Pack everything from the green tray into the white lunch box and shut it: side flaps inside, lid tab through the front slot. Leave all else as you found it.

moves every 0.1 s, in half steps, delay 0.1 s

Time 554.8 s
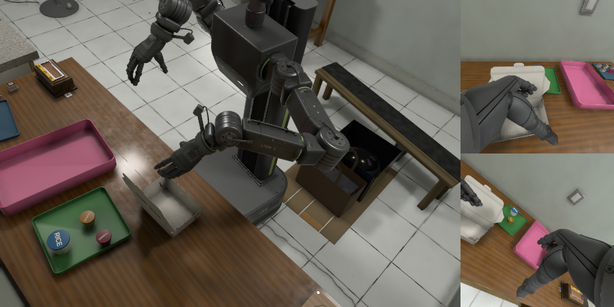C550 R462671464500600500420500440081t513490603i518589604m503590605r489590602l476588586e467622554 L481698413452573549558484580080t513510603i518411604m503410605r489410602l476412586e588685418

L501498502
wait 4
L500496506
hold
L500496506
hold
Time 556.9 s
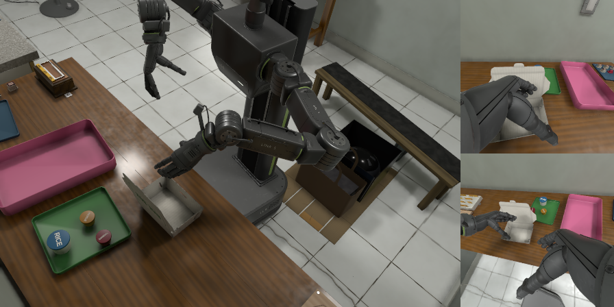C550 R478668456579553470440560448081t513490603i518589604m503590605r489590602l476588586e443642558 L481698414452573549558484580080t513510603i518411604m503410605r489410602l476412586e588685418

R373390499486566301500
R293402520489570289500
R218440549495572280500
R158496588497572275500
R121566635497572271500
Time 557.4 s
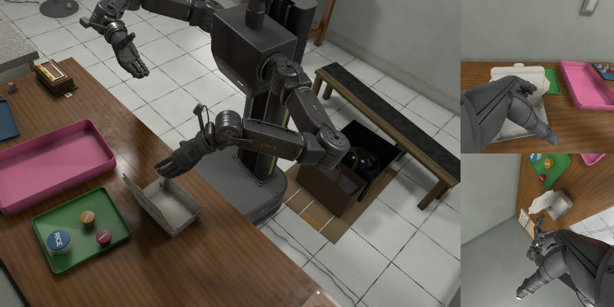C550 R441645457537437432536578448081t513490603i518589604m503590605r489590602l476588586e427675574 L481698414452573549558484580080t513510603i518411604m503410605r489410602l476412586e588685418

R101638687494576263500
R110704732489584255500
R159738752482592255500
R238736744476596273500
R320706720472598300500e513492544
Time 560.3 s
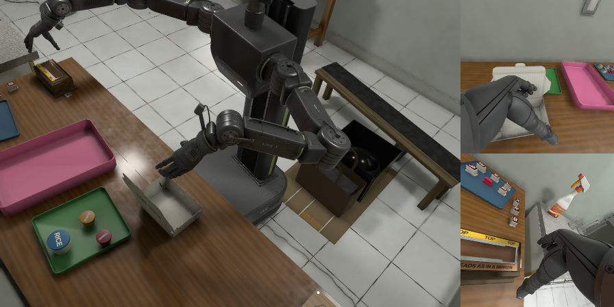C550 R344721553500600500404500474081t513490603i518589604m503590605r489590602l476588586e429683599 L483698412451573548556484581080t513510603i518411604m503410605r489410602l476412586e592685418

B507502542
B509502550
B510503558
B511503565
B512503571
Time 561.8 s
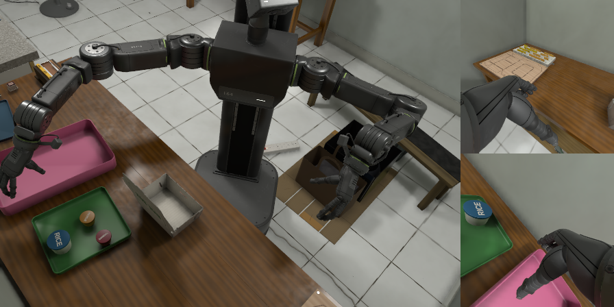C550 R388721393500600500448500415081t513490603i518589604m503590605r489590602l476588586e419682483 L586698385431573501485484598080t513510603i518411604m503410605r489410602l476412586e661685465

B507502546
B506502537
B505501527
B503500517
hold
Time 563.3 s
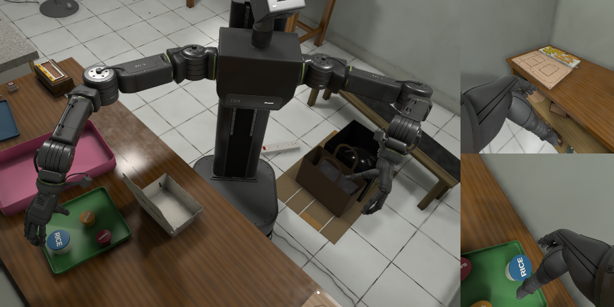C550 R410721368500600500461500408081t513490603i518589604m503590605r489590602l476588586e426682464 L606698389432573491471484594080t513510603i518411604m503410605r489410602l476412586e668685477

E373500
E389500
E418500
hold
hold
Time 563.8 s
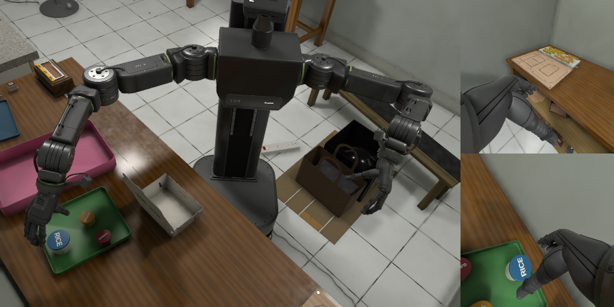C550 R410721368500600500461500408081t513490603i518589604m503590605r489590602l476588586e426682464 L606698389432573491471484594080t513510603i518411604m503410605r489410602l476412586e668685477

hold
hold
hold
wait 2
R500514500t500504501i500496501m500496500r500496500l500497502
R499532498i500495501m500495500r500495500
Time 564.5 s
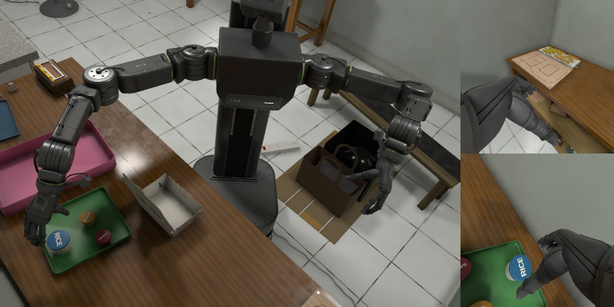C550 R410722368500600500461500408081t513490603i518589604m503590605r489590602l476588586e426683464 L606698389432573491471484594080t513510603i518411604m503410605r489410602l476412586e668685477

R499552496i500494501m500495500r500495500l500497502
R499560498t500505500i500495500m500495500r500495500l500496502
R500562500t500504501i500499500m500499500
R501558502t500508501i500498500m500499500
R501548502t500501500i500499500
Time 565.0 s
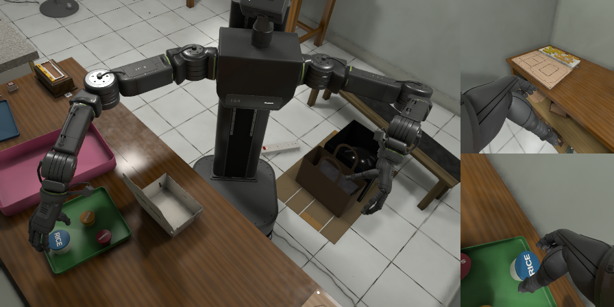C550 R410733367500600500461500408073t513497605i518582605m503583605r490582602l476582589e426687463 L606698389432573491471484594080t513510603i518411604m503410605r489410602l476412586e668685477

R501536502t500505500i500497500m500498500
R501520502t500498499i500501500m500498500
Ri500501500
hold
hold
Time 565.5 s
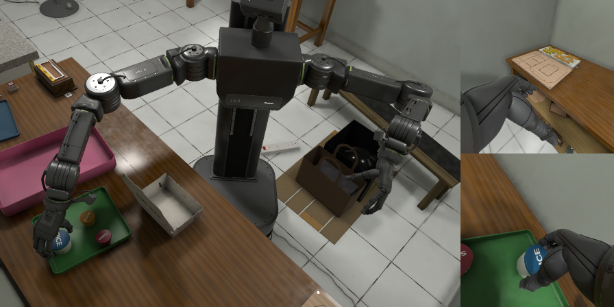C550 R410739367500600500461500408070t513498604i518581605m503581605r490582602l476582589e426689463 L606698389432573491471484594080t513510603i518411604m503410605r489410602l476412586e668685477

Rt500504500i500498500m500497500r500497500
Rt500509500i500492500m500492500r500492500l501495502
Rt500513500i500489500m500488500r500488500l501492503
Rt500512500i500489500m500488500r500488500l500492502
Rt500505500i500491500m500495500r500495500l500492501
Rt500501500i500501500m500501500r500496500l500493500
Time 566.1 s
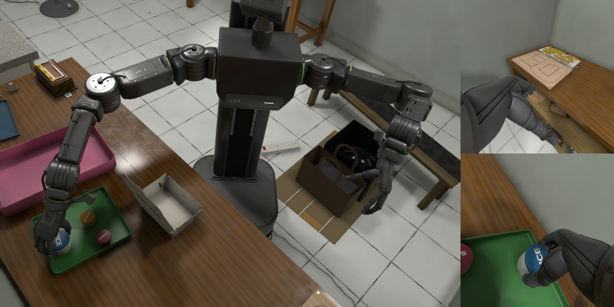C550 R410739367500600500461500408048t513509604i518570606m503570605r490568602l477573592e426689463 L606698389432573491471484594080t513510603i518411604m503410605r489410602l476412586e668685477

Rt500507500i500499500m500500499
Rt500512499i500497499m500498499
R501496502t500513499i500494500m500496500
R503482501i500493500m500495500r500499500
R503462501i499492500m500494500r500498500l500499500
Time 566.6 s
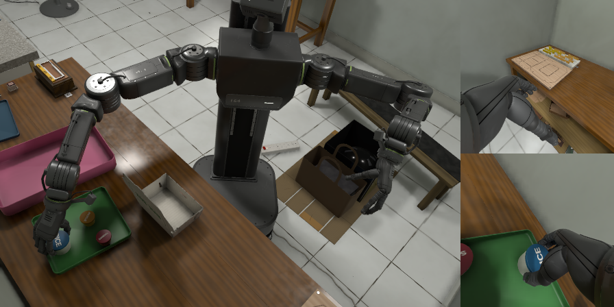C550 R410739367500600500461500408047t513511604i518571606m503571605r490566602l477567592e426689463 L606698389432573491471484594080t513510603i518411604m503410605r489410602l476412586e668685477

R507436502t501511499m500494499
R515416502501498496500t501512499
R541410498500498485500e505468496
R572416495499496475500e506472494
R600428492496496468500e506474494
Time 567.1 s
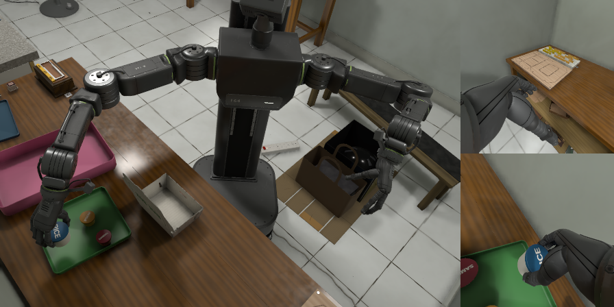C550 R416723366507600499462502408047t513510605i517570606m503570605r490565602l477566592e426683463 L606698389432573491471484594080t513510603i518411604m503410605r489410602l476412586e668685477

R615438492496494461500
R622444489495494458500
R624446489495494456500
R624448489495494456500
R622450489495494458500
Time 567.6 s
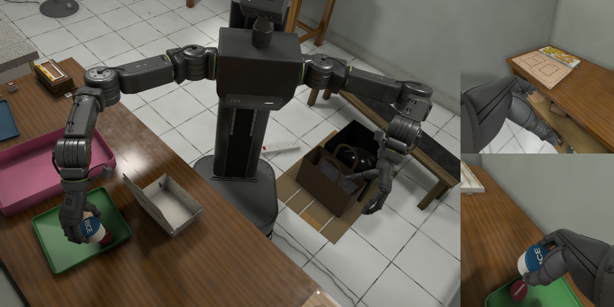C550 R442711363536593497467509406047t513510605i517570606m503570605r490565602l477566592e428681461 L606698389432573491471484594080t513510603i518411604m503410605r489410602l476412586e668685477

R605458493497494463500
R582466493497496470500
R549478497
hold
R507496502
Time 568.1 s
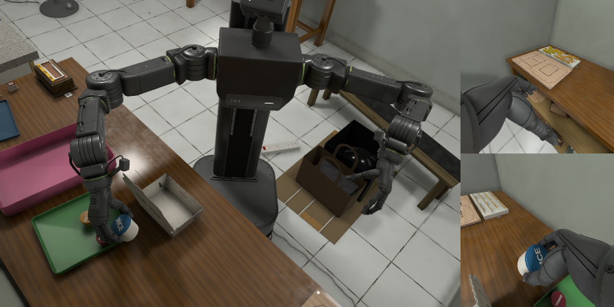C550 R458704362553585496472513405047t513510605i517570606m503570605r490565602l477566592e430681459 L606698389432573491471484594080t513510603i518411604m503410605r489410602l476412586e668685477

hold
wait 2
Rt499512498i500493499r500499500 B500501498
B500504490
B501509479
B501514467
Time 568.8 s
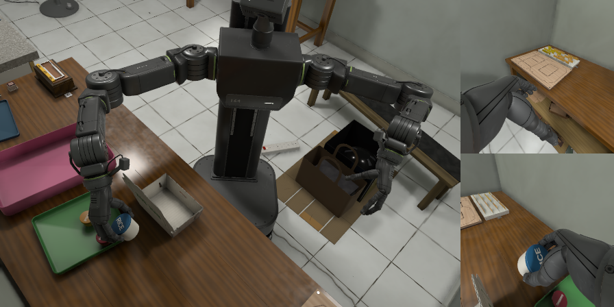C550 R456705363553585495470513405047t512510604i518570605m503570605r489565602l477566592e430681462 L605698388432573492473484595080t513510603i518411604m503410605r489410602l476412586e668685473

B502518457
B502522448
B503525440
B504528433
Rt501513499 B504530427
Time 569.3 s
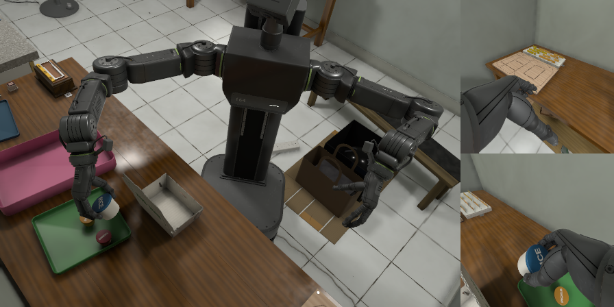C550 R439704381551585485453513413047t512510604i518570605m503570605r489565602l477566592e432681484 L590698377432573505491484598080t513510603i518411604m503410605r489410602l476412586e668685447

B504531424
B504532422
B504532421
B504532422
B504531426
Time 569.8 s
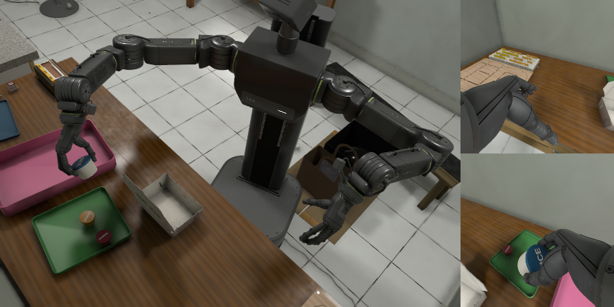C550 R420704414545585471430513430047t512510604i518570605m503570605r489565602l477566592e443681515 L563698366436573525520484597080t513510603i518411604m503410605r489410602l476412586e658685411

B504529431
B503526437
B503523445
B502519453
B502515463
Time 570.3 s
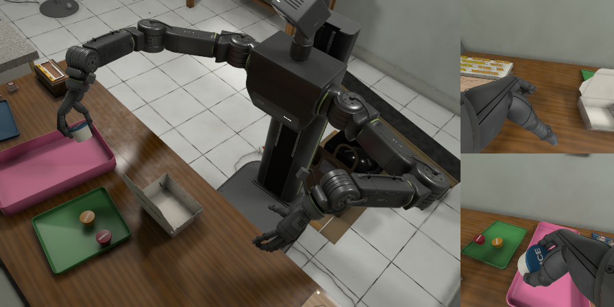C550 R411704443537585461415513449047t512510604i518570605m503570605r489565602l477566592e457681536 L539698363444573539542484589080t513510603i518411604m503410605r489410602l476412586e643685385

B501511474
Rt502513499 B500506485
hold
hold
hold
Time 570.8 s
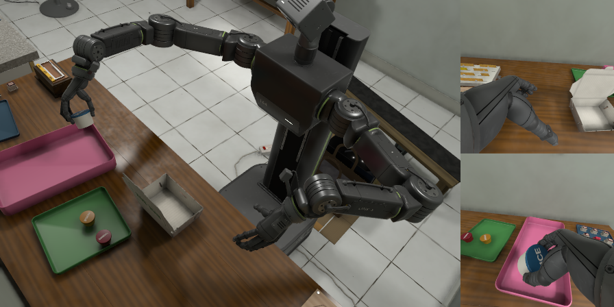C550 R410704452534585459412513455047t513510604i518570605m503570605r489565602l477566592e461681540 L532698364447573543548484586080t513510603i518411604m503410605r489410602l476412586e639685380

hold
hold
hold
hold
R522502491503496504500
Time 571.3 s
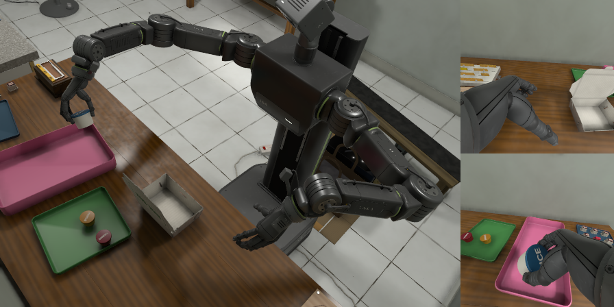C550 R410704452534585459412513455047t513510605i518570605m503570605r489565602l477566592e461681540 L532698364447573543548484586080t513510603i518411604m503410605r489410602l476412586e639685380

R545504477505490509500
R578510460507480512500
R600512447509474518500
R611516437512470521500t499512499m501495500r500498499
R615518430514468522500e496492467
